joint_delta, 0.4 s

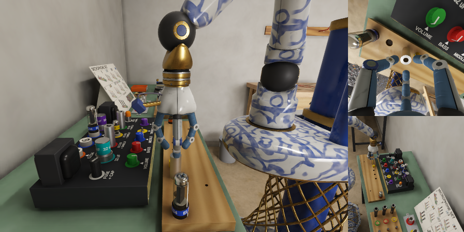R joints -62 25 -39 115 21 47 101, 409 196 111, -1 0 -100, -1 -100 0, 37, tips 0 -26 146, 23 13 146, -23 13 146. Torso joints 554. Base. Camera 435 577 318, -5 -95 -32, -100 5 1

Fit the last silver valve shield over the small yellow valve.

R504506504501506493495501t500500500i500499500m500501500 B500500500
